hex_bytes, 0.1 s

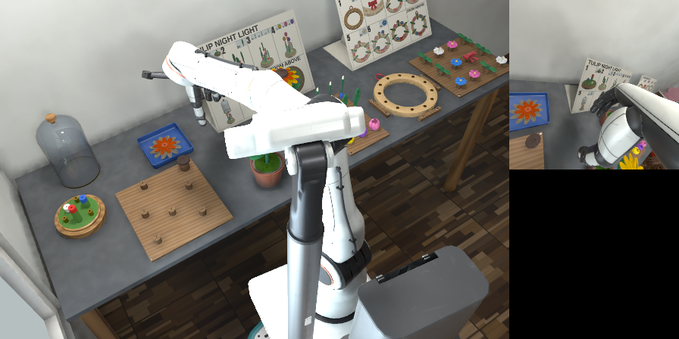R -188 911 1023, 1 100 0, 21 0 98, 83, tips 21 15 177, 34 119 178, 9 119 178, -14 57 94, -31 55 84. Base. Camera 1153, -4 76 65, 100 5 0

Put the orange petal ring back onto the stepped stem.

8E382C8BB8077FC81360A800800800800800800800800800800800800800800800800800800
